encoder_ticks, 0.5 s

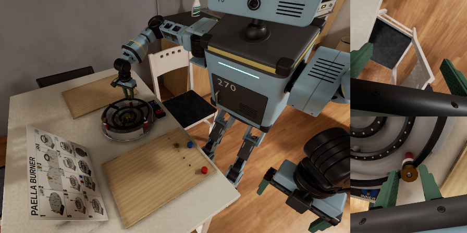R joints 101 100 -106 104 85 -65 167, 295 -590 99, -1 -1 -100, 33 -95 1, 34. L joints -12 135 31 104 124 -73 33, 466 336 354, 0 0 -100, 0 100 0, 110. Torso joints 456. Base. Camera 762 269 815, -51 -50 -70, -69 72 -1
3195,3183,843,3236,3010,1304,3944,34,1906,3579,2405,3227,3459,1214,2425,110,456,0,0,2048

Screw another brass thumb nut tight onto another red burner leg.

3199,3179,833,3229,3012,1307,3370,33,1903,3579,2404,3227,3458,1217,2425,110,457,0,0,2048
